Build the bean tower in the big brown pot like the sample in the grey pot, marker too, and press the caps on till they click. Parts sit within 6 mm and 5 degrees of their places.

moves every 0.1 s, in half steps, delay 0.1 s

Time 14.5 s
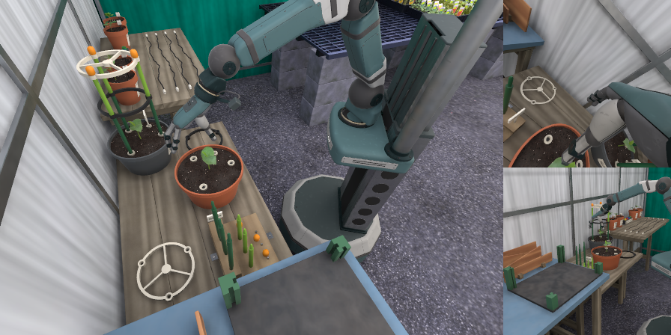C548 R463623381500600500409500460096t515488623i521606624m504606625e566547430

hold
R500494500
R500480500e500482500
R500466500e500466500
R500464500e498458499
R500476500e498470499
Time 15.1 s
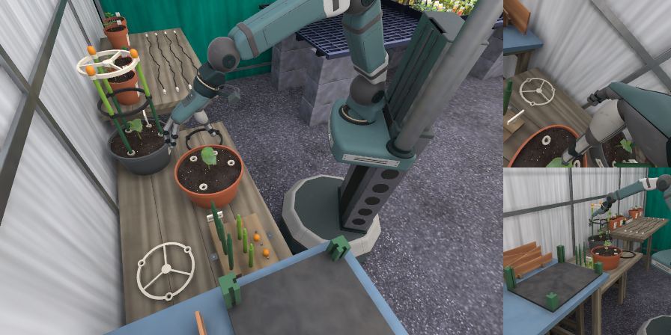C548 R463618381500600500409500460096t515488623i521606624m504606625e566544430

R500488500
hold
hold
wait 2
B500500501
B500500505
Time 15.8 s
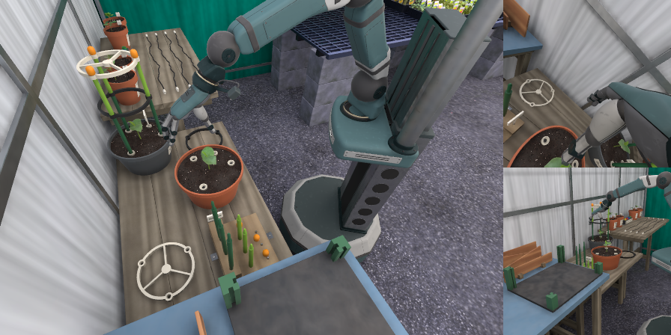C548 R463616381500600500409500460096t515488623i521606624m504606625e566540430

B500500512
B500500520
R501500498 B500500528
B500500535
B500500542
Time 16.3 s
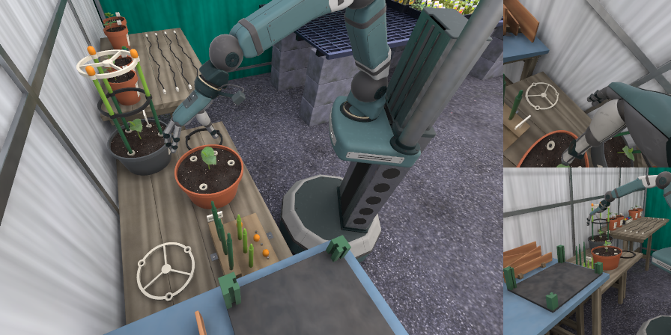C548 R466616373500600500411500455096t515488623i521606624m504606625e566540427

B500500548
R501500498 B500500555
B500500561
B500500567
B500500571
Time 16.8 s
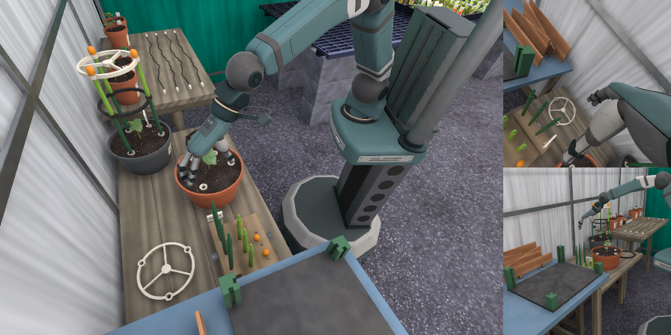C548 R481616346500600500420500440096t515488623i521606624m504606625e570540418

B500500576
B500500580
B500500583
B500500585
B500500587
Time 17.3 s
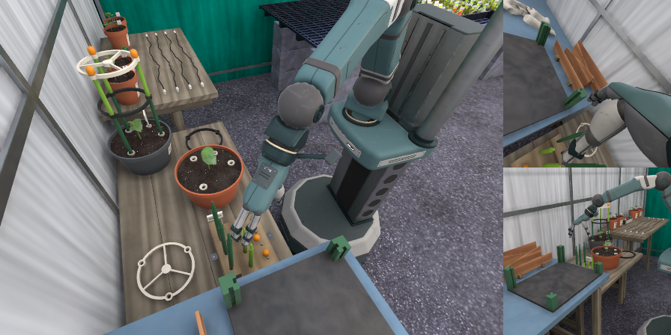C548 R513616313500600500440500420096t515488623i521606624m504606625e579540406

R503500499 B500500589
B500500589
B500500589
B500500588
B500500587
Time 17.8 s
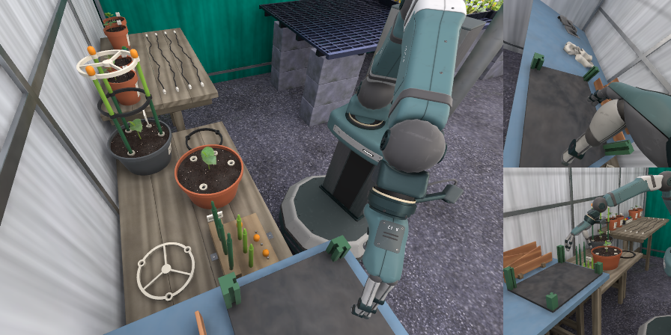C548 R559616286500600500467500405096t515488623i521606624m504606625e593540395

B500500585
B500500582
B500500578
B500500574
R500498500 B500500569
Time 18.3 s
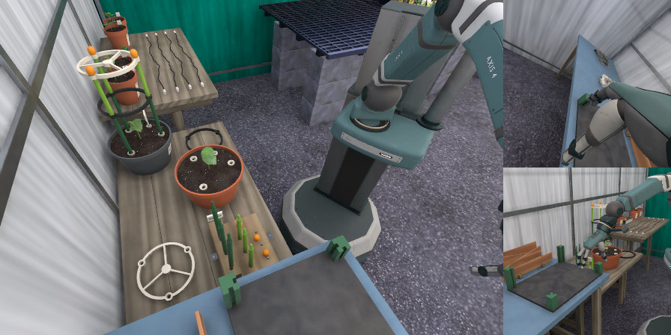C548 R609616276500600500497500400096t515488623i521606624m504606625e608540390

B500500563
B500500558
R497500501 B500500552
B500500545
B500500538
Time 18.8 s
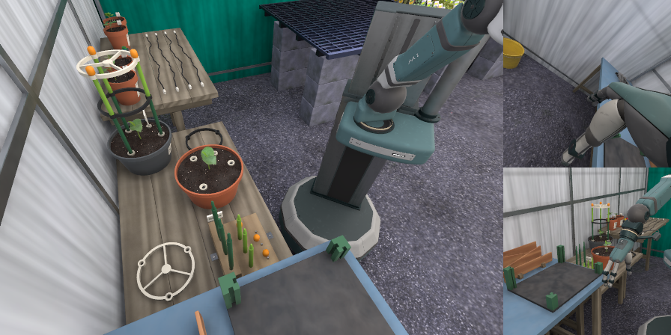C548 R646616278500600500519500402096t515488623i521606624m504606625e621540389

B500500531
R500500500 B500500524
B500500516
R498500499 B500500509
B505500503
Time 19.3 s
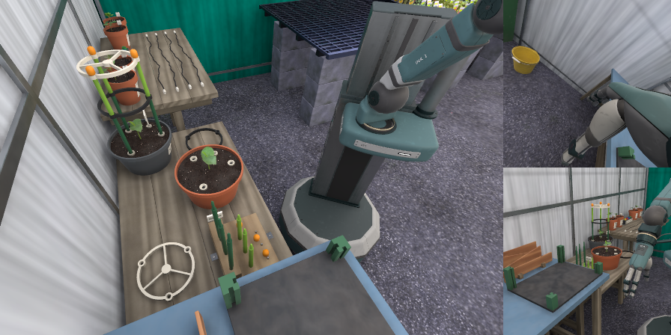C548 R663616282500600500529500404096t515488623i521606624m504606625e626540390

B517500500
B533500499
B547500499
B555500499
B556500500
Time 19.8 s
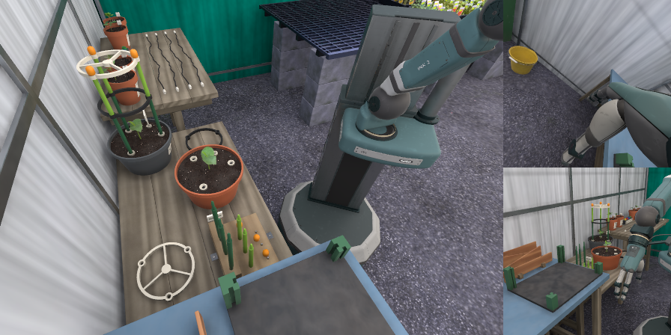C548 R660616271500600500530500405096t515488623i521606624m504606625e623540378

B551500500
B540500500
B525500500
B510500497
B501500484
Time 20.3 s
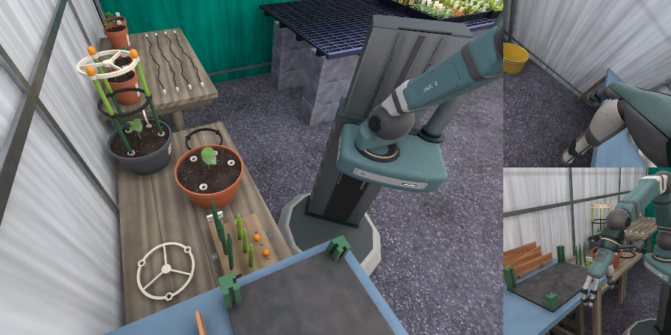C548 R653617248500600500530500404096t515488623i521606624m504606625e616540356

B498500466
R494500498 B499500454
B500500456
B500500470
R502500501
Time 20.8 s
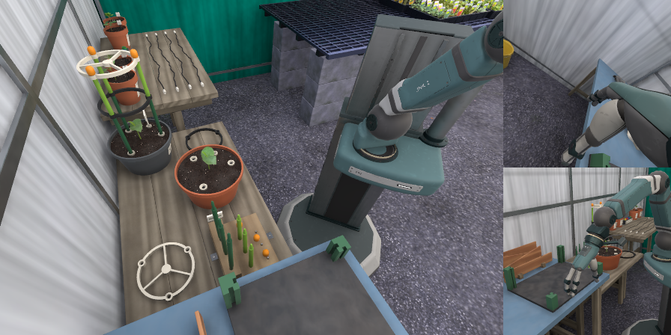C548 R634616244500600500519500402096t515488623i521606624m504606625e610540356

R503500502
hold
hold
hold
hold
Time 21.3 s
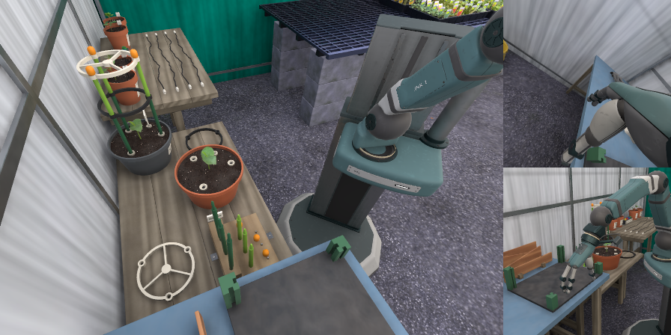C548 R632616244500600500517500401096t515488623i521606624m504606625e609540356

hold
Ri501500500m501500500
Ri502500500
Ri502500500m502500500
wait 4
R484498509500504500500t500504501i500494501m500495500
R466494518499508497500t500511501i500485501m500488500
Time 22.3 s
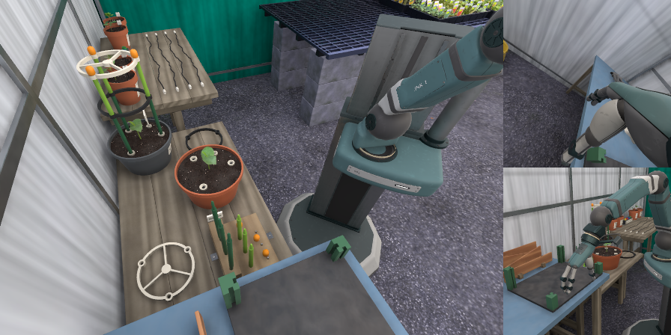C548 R631616244500600500517500401096t515488623i523605624m506606625e609540356

R440490532501516496500t500513501i501486501m500488500
R421486543502522494500t500512500i501489500m500488500
R408484552502526494500t500511500i500489500m500488500
R400484556500530493500t500512500i500489500m500488500
R396484558500532493500t500512500i500489500m500488500
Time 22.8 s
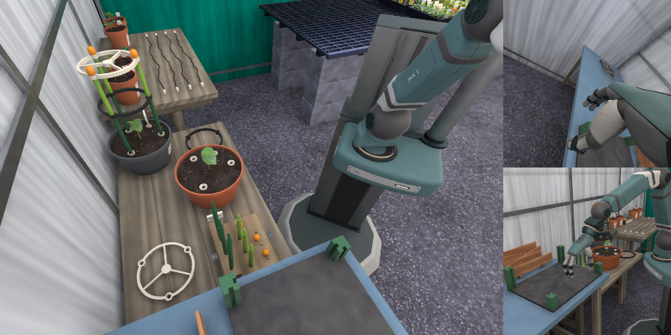C548 R614613254504600500499500400063t515507624i524584626m506586625e604535366

R398486559501534491500t500510500i500495500m500495500
R397486561499536490500t500503500i500497500m500495500
R396488563498536492500t500502500
R398490562497536491500t500507499i499494499m500495499
R403492563497538491500t500502500i500499500m500499500
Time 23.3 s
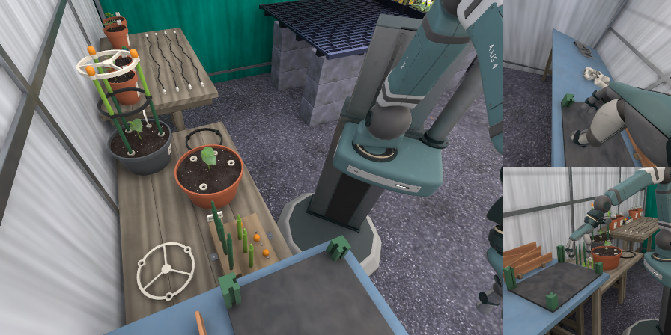C548 R589610269512599496469500405044t515517624i524576626m506576625e600530382

R405494564497538491500i500501500
R406496562497538491500
R408498562496538492500
R410500563496538492500t500499500
R412502564493538493500
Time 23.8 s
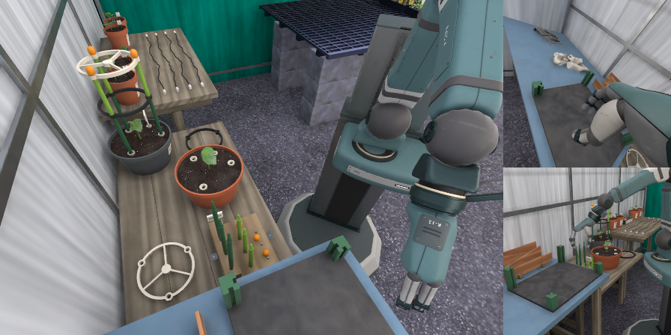C548 R567609284518597486439500421041t515519624i524575626m506575625e601529394

R415504563493538493500
R416506564493538493500
R418506565492536494500
R418510565492536494500
R420512567492538494500
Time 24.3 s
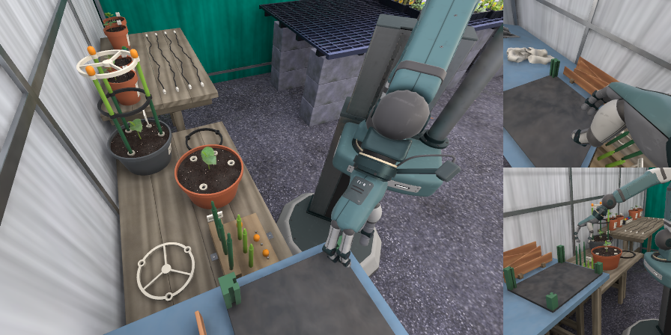C548 R547610299518594473416500445042t515518624i524575626m506576625e605529401

R421516568491538496500
R420518569489538498500
R422522570489538498500
R423526572489538498500
R424528574489538498500
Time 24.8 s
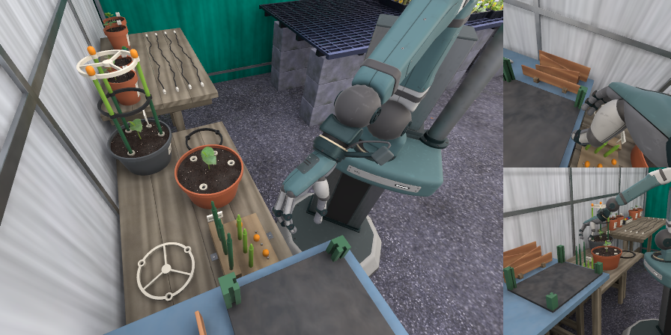C548 R528614315511591459403500476042t515518624i524575626m506576625e607529402

R423532579488538499500
R423540579488538499500
R424546581489538502500
R426550583489536502500
R430554583489536502500
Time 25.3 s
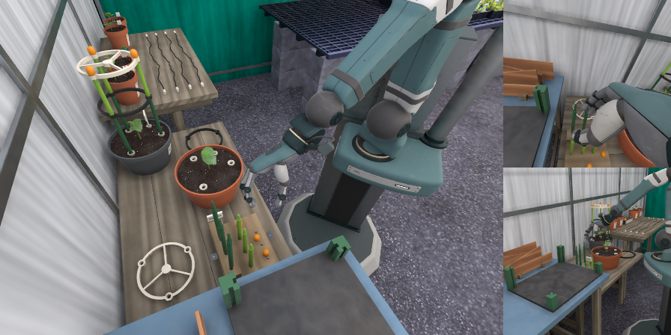C548 R510624333496585448400500508042t515518624i524575626m506576625e604529398

R434562584491534503500
R437568583491532503500
R442574579492530504500
R448578578492528504500
R453582574492526504500
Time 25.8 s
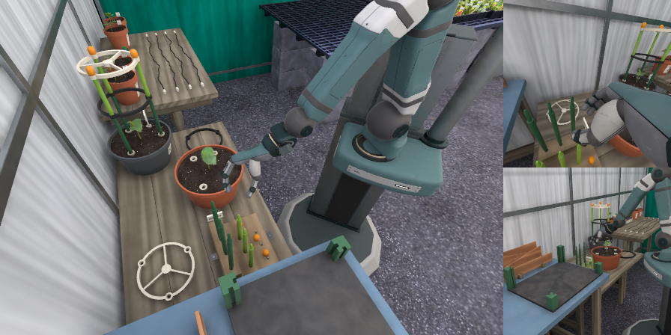C548 R494640352479580444406500535042t515518624i524575626m506576625e587530392

R460582567493522503500
R471574555496518502500
R478562540498512503500
R482548519
R481540499
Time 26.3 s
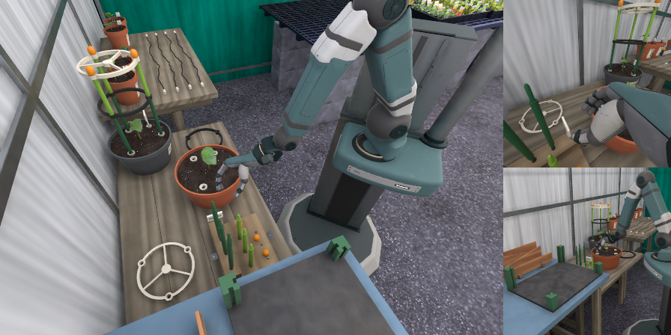C548 R486658365469577444413500549042t515518624i524575626m506576625e564538390

R482534488500498500500
R484530484
R491518489500498500500
hold
hold
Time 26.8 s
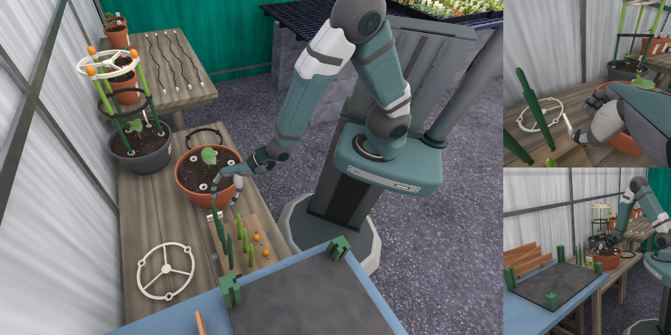C548 R482665363469577444412500548042t515518624i524575626m506576625e555544387

hold
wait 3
R493512488500498500500
R487526477500496500500
R479540467500494500500
R476544464500494500500
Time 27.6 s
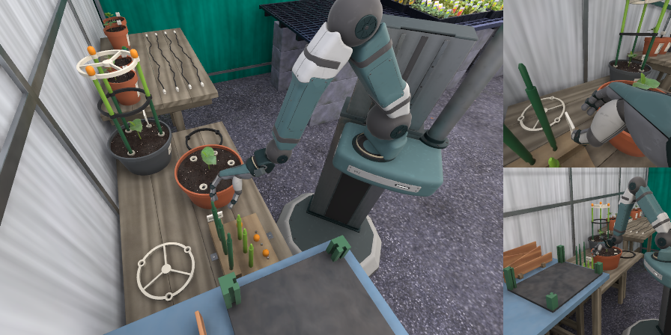C548 R481667360470577443412500547042t515518624i524575626m506576625e552546386

R477542470500494500500
R481532478
R489518488
hold
hold
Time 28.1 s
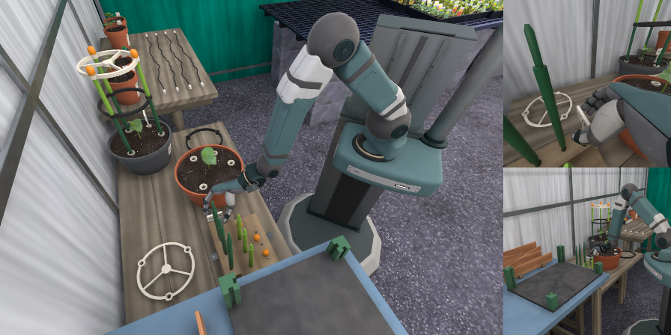C548 R476676354473577442410500543042t515518624i524575626m506576625e544554381

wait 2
Rt500505500i500495500m500495500
hold
Rt500505500i500495500m500495500
Rt500504500i500495500m500495500
Rt500504500i500495500m500495500
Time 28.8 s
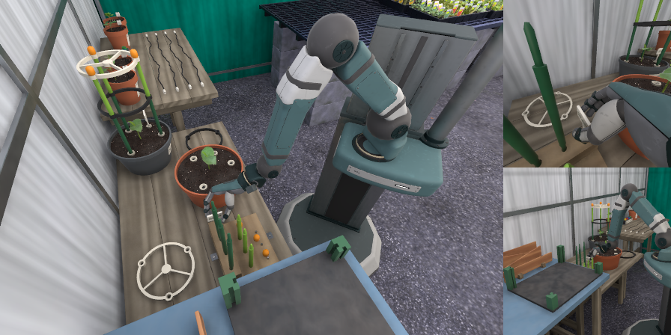C548 R476676354473577442410500543033t515523624i524570626m506571625e544554381

Rt500505500i500494500m500495500
Rt500505500i500494500m500495500
Rt500505500i500494500m500495500
Rt500505500i500494500m500495500
Rt500505500i500494500m500495500
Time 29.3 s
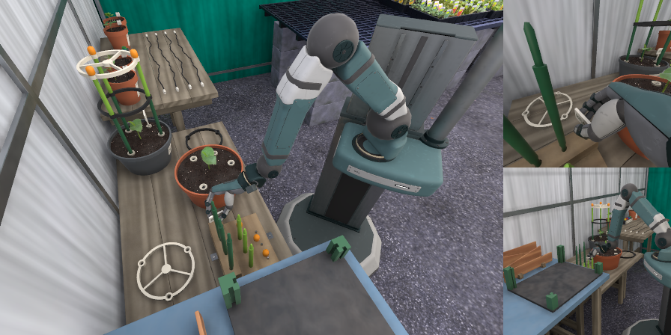C548 R476676354473577442410500543018t515530625i524562626m506563625e544554381

Rt500505500i500494500m500495500
Rt500505500i500499500m500495500
Rt500505500m500495500
Rt500505500m500494500
Rt500503499i500497499m500499499
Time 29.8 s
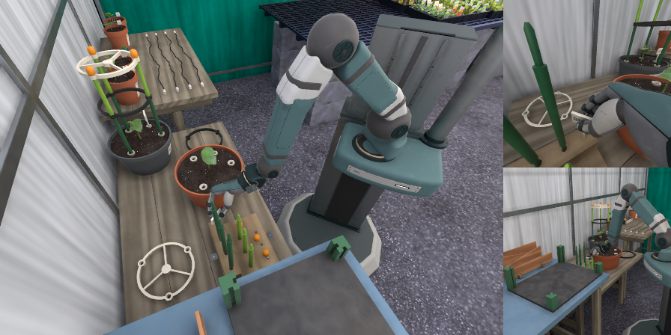C548 R476676354473577442410500543005t516536625i524557626m506555626e544554381

Rt500506497i499494498m500498497
Rt500510496i499493498m500496497
Rt501511496m500495497
R500496500t501510497
R500482500
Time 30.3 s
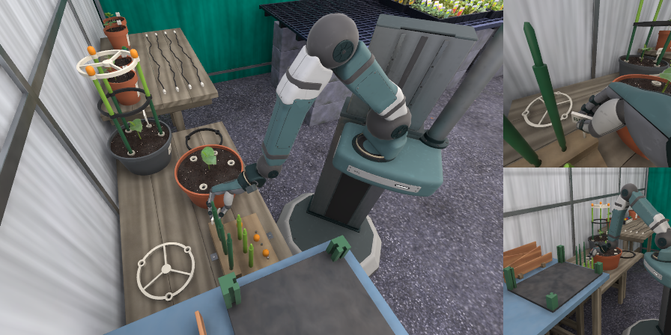C548 R476676354473577442410500543002t515538624i524554625m507555625e544554381

R500466500
R501448498
R502438501
R502442501
R503450507
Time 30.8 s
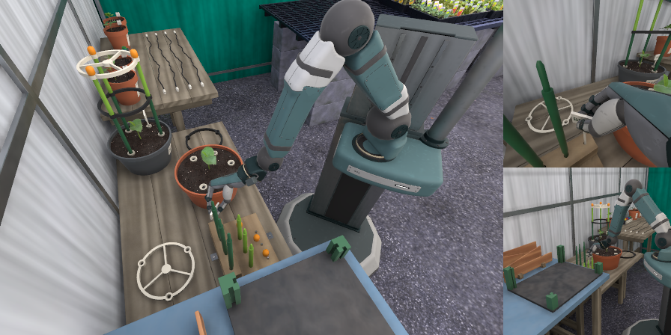C548 R476667354472577442410500543002t515538624i524554625m507555625e551548383

R507448519500504500500
R513442538500506500500
R520434557500510500500
R521428569500514500500
R522426579500518500500
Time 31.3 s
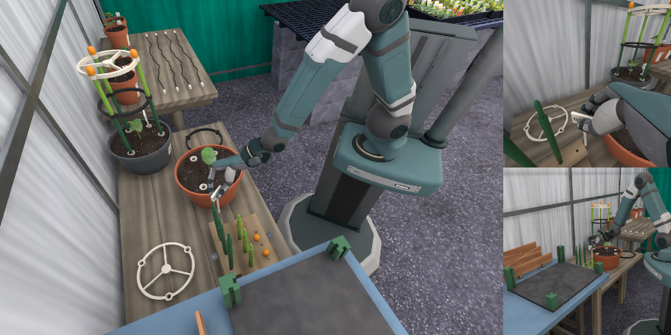C548 R478652361470577443412500547002t515538624i524554625m507555625e565538389

R520430585500518500500
R514436591500520500500
R510442596500522500500
R504450602500524500500
R498458604501524498500
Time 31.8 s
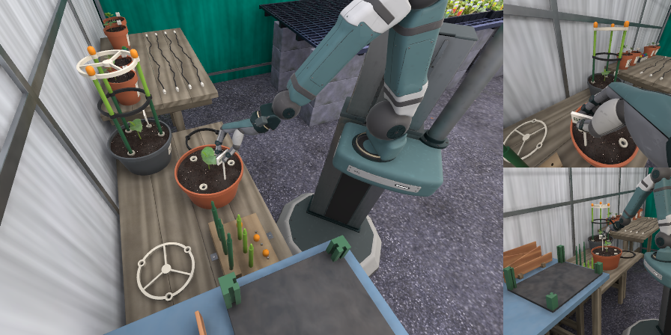C548 R483635383460576449421500562002t515538624i524554625m507555625e586531396

R486468608501524498500
R477480610502524501500
R466496609502524501500t502510497m499495498
R456510605500522500500
R448528593500518500500
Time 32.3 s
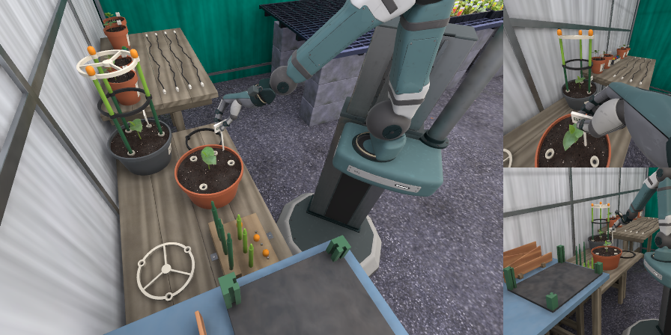C548 R478628409451576459436500577002t515538624i524554625m507555625e589530399

R446540577500512500500
R457546553502508501500
R472546532
R487542516
R496536507
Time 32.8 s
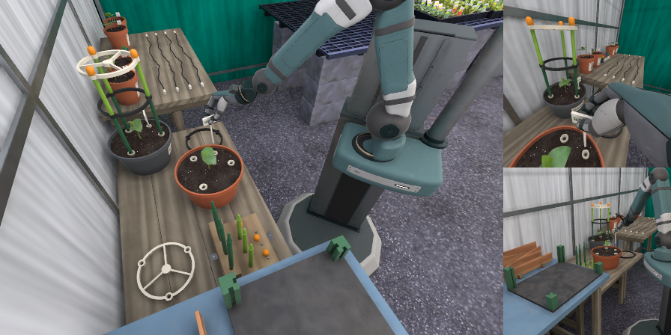C548 R467637425447577464444500583002t516538624i524555625m506555625e572535405

R501522503
R502510501
hold
hold
hold
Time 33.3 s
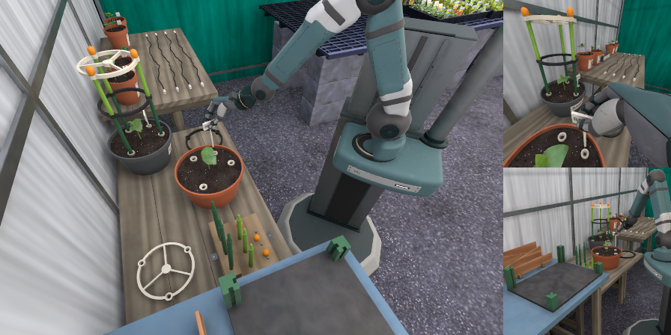C548 R466642426447577464444500583002t516538624i524555625m506555625e568537407

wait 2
R503508499497502501500
R506518499
R507522497499502502500
R507522497499502502500
R504520498
R501522498
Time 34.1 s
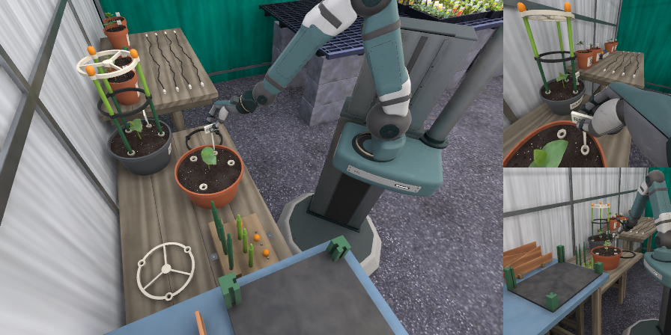C548 R468646425445576464445500584002t516538624i524555625m506555625e566538407

R500522500
R500520500
R500512500
hold
hold
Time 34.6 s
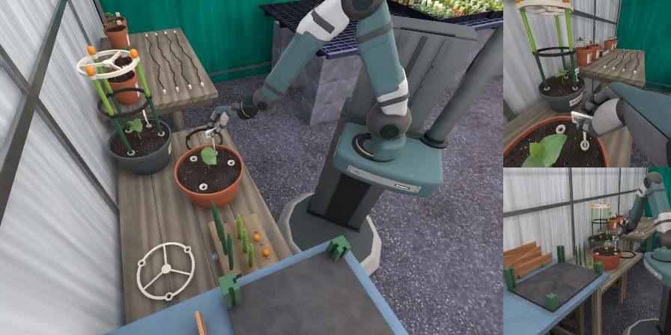C548 R468651425445575464445501584002t516538624i524555625m506555625e562540408

hold
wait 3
R500516500
R500534500500500500500
R498540499502498497500
R498532499506494492500
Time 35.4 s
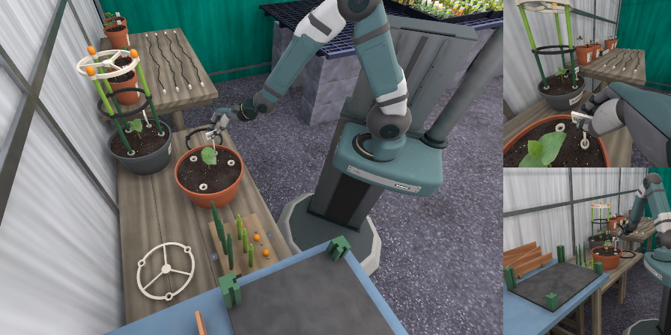C548 R468654425445575464445501584002t516538624i524555625m506555625e559542409

R498518499510488485500
R498508499515482481500
R496502499517478478500
R496500499520476477500
R496500499520474477500
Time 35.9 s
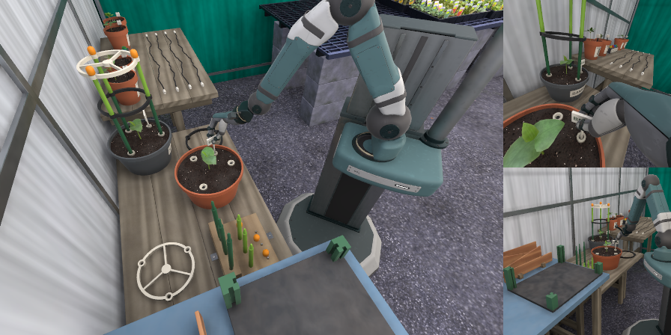C548 R468659425460585466436500577002t516538624i524554625m506555625e557543409

R497500498521472480500
R497500498519472482500
R497500498520472484500
R497500498522470486500
R497500498522470486500
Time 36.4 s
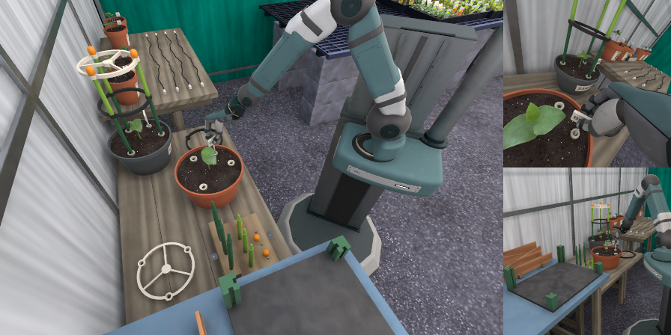C548 R467660425483595476419500559002t516538624i524554625m506555625e557543409

R497500498521470487500
R498500496521468490500
R498500496522468493500
R499502497522468493500
R499502497522468493500
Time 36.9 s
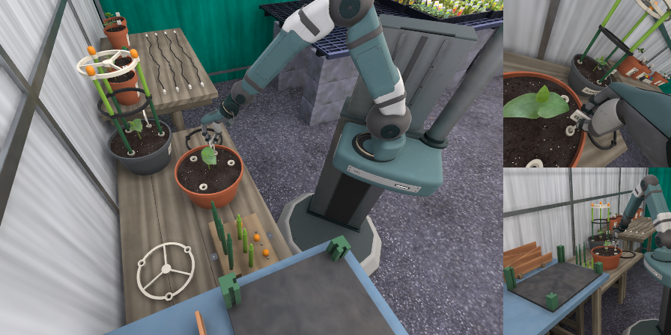C548 R467660424497600492406500534002t516538624i524554625m506555625e556543408

R499502497521468494500
R499502497522468496500
R501502496523468498500
R501502496523468498500
R502502497522470500500
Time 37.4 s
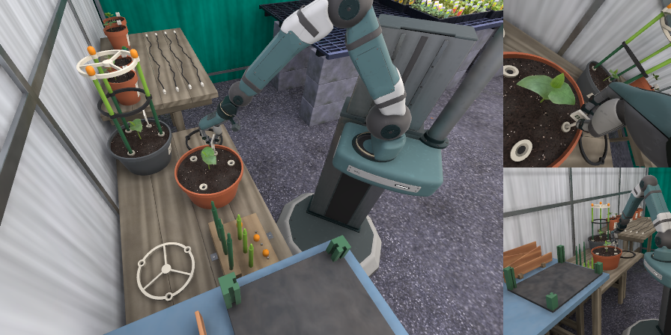C548 R467660424501599512400500506002t516538624i524554625m506555625e555544407

R502502497523470501500
R502502497524470504500
R502504497526470505500
R502504497526470505500
R502504497524474507500
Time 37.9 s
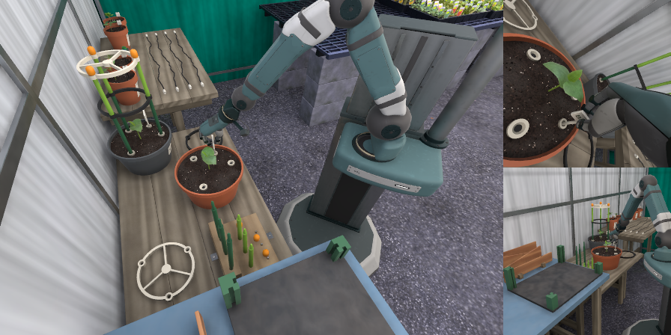C548 R467661424493595531402500479002t516538624i524554625m506555625e555544406

R502504497522478507500
R501504498517482507500
R501502498512488503500
R502500501506494502500
hold
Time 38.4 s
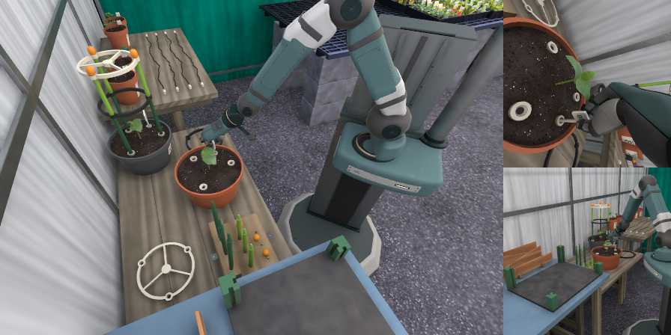C548 R467661424481587545408500461002t516538624i524554625m506555625e555544405

hold
hold
Rt500509497m500496498
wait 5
R501502503
hold
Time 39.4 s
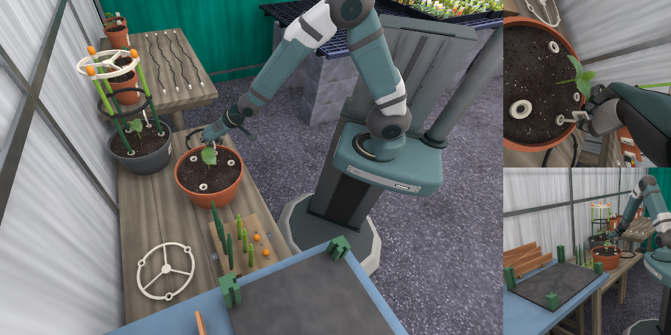C548 R467661424481587545408500461002t516538624i524554625m506555625e555543405

hold
hold
R499500502498502499500
R499498502496504499500
R499498502494506498500
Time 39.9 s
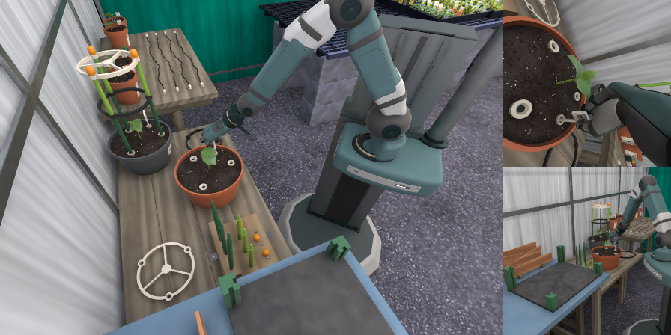C548 R467662424482588545408500461002t516538624i524554625m506555625e555544405

R499498502494506498500
hold
hold
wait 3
Rt499509497
hold
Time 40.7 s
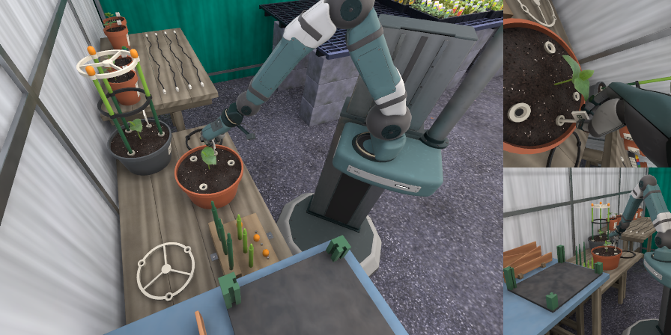C548 R467661424484589542407500464002t516538624i524554625m506555625e555544406

hold
Rt500505498i499497499m500498499
R500498500t501500500i500500501m500499500
R501496498t500498500i500502500m500502500
R502492497t500496500i500504500m500504500
